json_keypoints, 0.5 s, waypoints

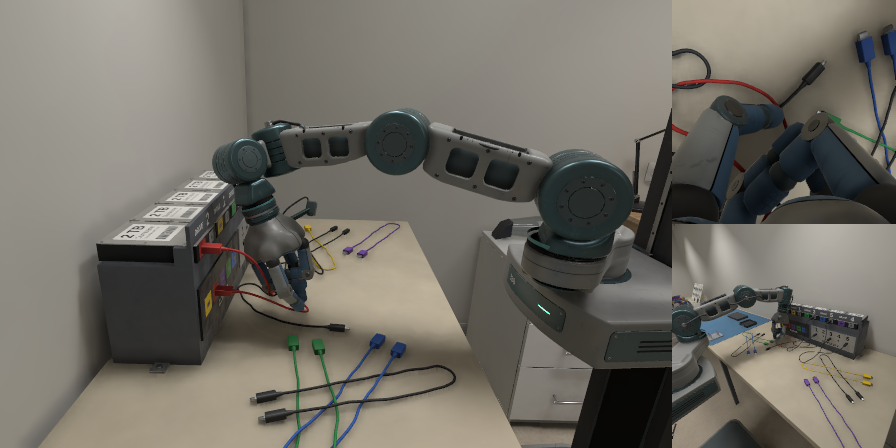R 575 -8 60, -37 6 -93, 16 99 0, 9, tips 0 -14 157, -23 0 95, 0 14 158, 16 0 125. Base. Camera 574 665 434, -9 -94 -33, -100 8 3
{"arm": {"points": [619.6, -15.4, 171.2, 573.1, -22.2, 59.8, 577.6, 6.1, 59.9], "thumb": [0.0, -13.8, 157.1], "index": [-22.7, 0.0, 95.5], "middle": [0.0, 13.9, 157.8], "ring": [16.1, 0.0, 125.2]}, "base": [0.0, 0.0, 0.000]}

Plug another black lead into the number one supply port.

{"arm": {"points": [578.9, -5.9, 140.4, 532.5, -12.1, 29.1, 536.9, 15.3, 29.1], "thumb": [0.0, -13.9, 157.1], "index": [-23.7, 0.0, 98.3], "middle": [0.0, 13.8, 157.8], "ring": [20.0, 0.0, 120.5]}, "base": [0.2, 0.0, 0.000]}
